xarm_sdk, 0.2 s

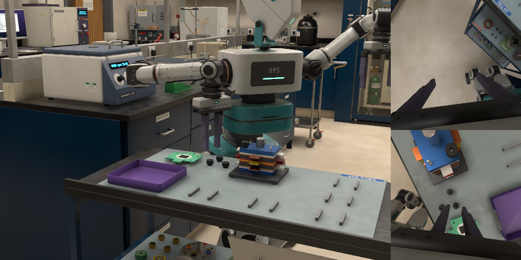R 343 -363 85, 0 1 -100, 18 -98 -1, 37. L 336 355 256, 0 0 -100, 0 -100 0, 128. Base. Camera 1742 -1033 521, -89 39 -24, 40 92 1
right.set_servo_cartesian([343.2, -362.6, 84.5, -179.6, -0.3, 10.5])
right.set_gripper_position(243)
left.set_servo_cartesian([336.0, 355.2, 256.1, -179.9, 0.0, 0.0])
left.set_gripper_position(850)
base.move(0.0, 0.0, 0.0)

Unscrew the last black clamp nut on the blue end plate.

right.set_servo_cartesian([357.7, -356.8, 118.5, -180.1, -0.1, -16.5])
left.set_servo_cartesian([335.9, 355.3, 255.7, -180.0, 0.0, 0.0])
